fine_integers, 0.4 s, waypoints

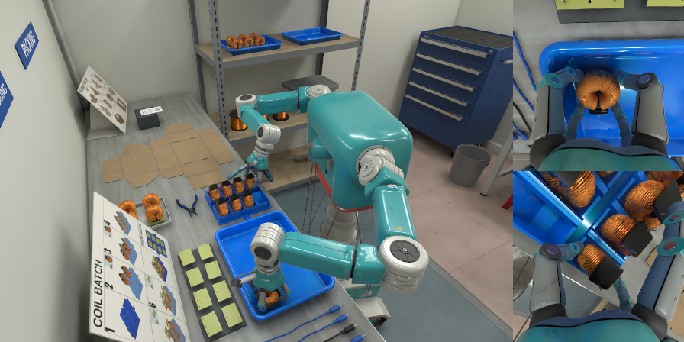R 400 -29 842, 37 10 -93, 26 -96 0, 55, tips 0 -35 123, 95 0 109, 0 33 123, -97 0 107. L 417 462 824, -1 1 -100, 86 -50 -1, 56, tips 0 36 123, 36 0 123, 0 -33 123, -33 0 123. Base. Camera 510 957 1604, -11 -81 -58, -99 15 -2
39955,-2883,84152,-30078,-4062,-5921,5503,0,-3544,12266,9523,0,10851,0,3299,12294,-9707,0,10714,41749,46221,82409,-27155,-15636,62,5559,0,3564,12275,3601,0,12300,0,-3335,12274,-3313,0,12256,0,0,0

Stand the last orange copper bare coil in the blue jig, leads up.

39965,-2930,84116,-30099,-4064,-5925,6021,0,-3874,12293,9621,0,10852,0,3616,12304,-9707,0,10714,41764,46212,82463,-27146,-15633,64,4113,0,1688,11626,816,0,11285,0,-760,11228,-758,0,11242,5,0,2
